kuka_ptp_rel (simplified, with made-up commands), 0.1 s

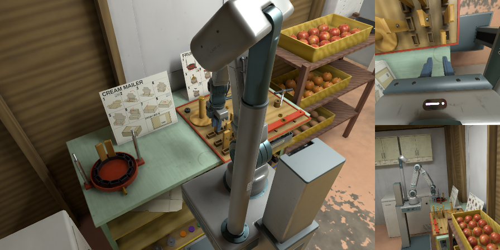R joints -1 13 -16 141 9 26 -111, 362 -70 174, 1 1 -100, -100 2 -1, 26. Torso joints 561. Base. Camera -379 450 1005, 66 -33 -67, -49 -87 -5

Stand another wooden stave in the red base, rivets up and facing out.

PTP_REL {A1 2.57, A2 0.24, A3 -0.12, A4 0.32, A5 0.46, A6 -0.53, A7 -3.12}
